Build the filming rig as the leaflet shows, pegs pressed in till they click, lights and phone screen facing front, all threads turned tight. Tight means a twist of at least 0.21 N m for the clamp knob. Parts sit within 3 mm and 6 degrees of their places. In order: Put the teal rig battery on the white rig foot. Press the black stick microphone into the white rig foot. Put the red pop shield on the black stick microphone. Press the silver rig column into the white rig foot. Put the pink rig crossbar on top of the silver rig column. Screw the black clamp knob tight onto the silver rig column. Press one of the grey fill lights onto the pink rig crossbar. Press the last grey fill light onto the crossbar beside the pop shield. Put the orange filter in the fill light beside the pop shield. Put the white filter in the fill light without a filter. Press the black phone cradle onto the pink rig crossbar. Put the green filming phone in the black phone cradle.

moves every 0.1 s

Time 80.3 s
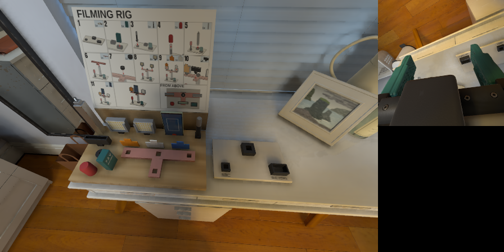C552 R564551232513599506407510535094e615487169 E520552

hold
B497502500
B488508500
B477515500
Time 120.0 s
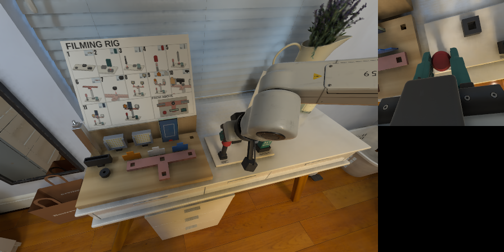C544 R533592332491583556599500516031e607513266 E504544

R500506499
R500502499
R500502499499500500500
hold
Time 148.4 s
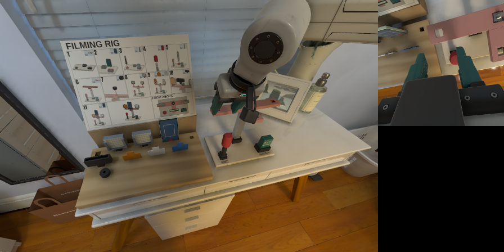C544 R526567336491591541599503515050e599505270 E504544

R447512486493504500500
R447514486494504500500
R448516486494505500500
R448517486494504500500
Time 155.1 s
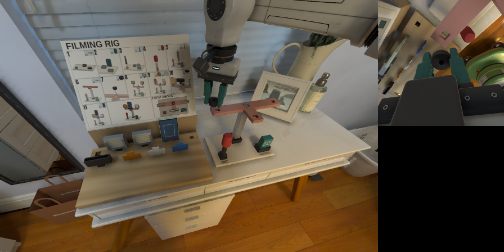C544 R522565343500600500590500456030e579511283 E504544

R552496518500504499500
R551499518500505499500
R546502516500505500500
R538504513501504500500
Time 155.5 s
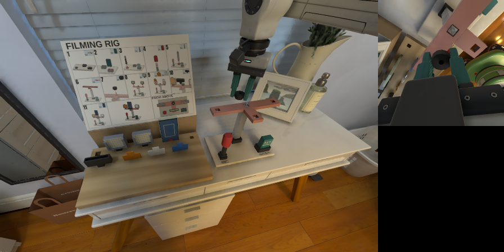C544 R541564350500600499587500450030e586511280 E504544

R524508508501503500500
R511511504
R504508501
hold
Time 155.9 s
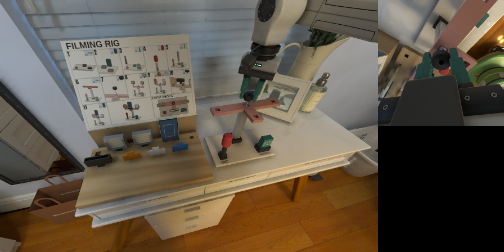C544 R550568353500600500585500447030e588514279 E504544

hold
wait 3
R499504499500501500500
R499509498
R500511499
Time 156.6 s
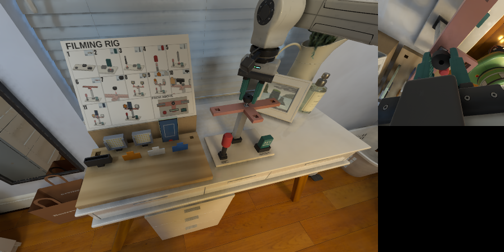C544 R550570352500600500585500447030e589514279 E504544

R500509500
R500506500
hold
hold
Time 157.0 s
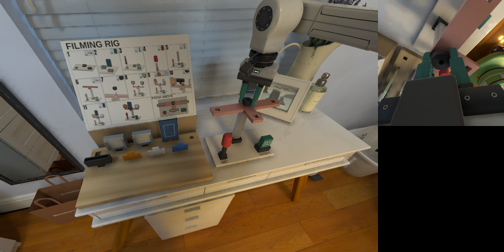C544 R550572352500600500585500447030e589515279 E504544

R499502500500523500500
R499502500500545500500
R499502500500555500500
R499502500500556500500
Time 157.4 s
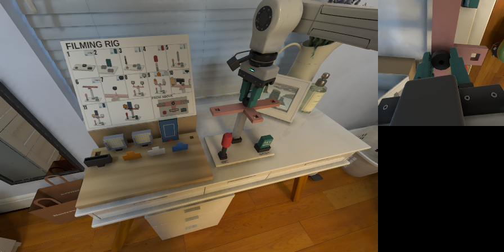C544 R550572352500600500539500408030e589515279 E504544

R499502500500557500500
R499502500500557500500
R499502500500557500500
R499502500500557500500
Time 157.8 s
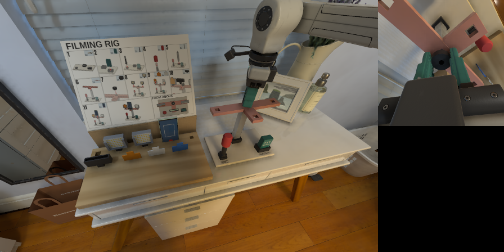C544 R550572352500600500459500409030e589514279 E504544

R499502500500556500500
R499502501500556500500
R499502501500557500500
R499502501501557499500
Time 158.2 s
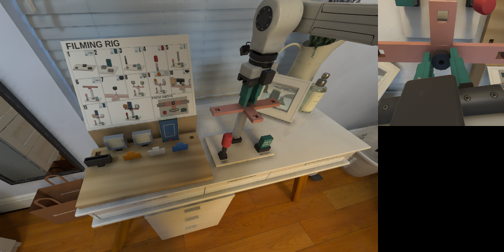C544 R550572352500600500405500467030e589512279 E504544

R499502501500557499500
R500502501500557500500
R500502501501556499500e497492500
R500502501500556499500
